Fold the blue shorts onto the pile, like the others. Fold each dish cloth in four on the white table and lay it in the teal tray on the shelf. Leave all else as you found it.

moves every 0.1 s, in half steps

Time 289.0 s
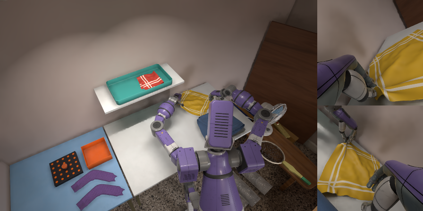C547 R607801537499600501437498578034t515522624i521571625m504571625r487571622e669761461 L536816553509596525466526410000t516461625i522448626m509448626r487453622e489778453

hold
R500500500
hold
R500500498 L498500500
R485498489500502500500 L490500497
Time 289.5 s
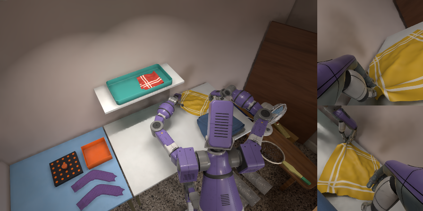C547 R606801537499600501437498577034t515522624i521571625m504571625r487571622e669761461 L536817553509596525466526410000t516461625i522448626m509448626r487453622e489778453

R468498480 L479500491498502500500
R458496473500502498500 L473500488498504502500
R458496473 L471500488498506502500
R458496471500502500500e492486505 L471500488498506500500
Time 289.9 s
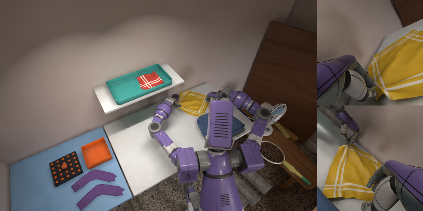C547 R598800532499600501438499579034t515522624i521571625m504571625r487571622e667760461 L530817551509597523463525411000t516461625i522448626m509448626r487453622e485778451

R458498471500504500500e490484503 L471500488498504500500
R458498473e490486503 L473500486498504500500
R458498473500502500500 L471500486498506500500
R460500473 L469500486498506500500
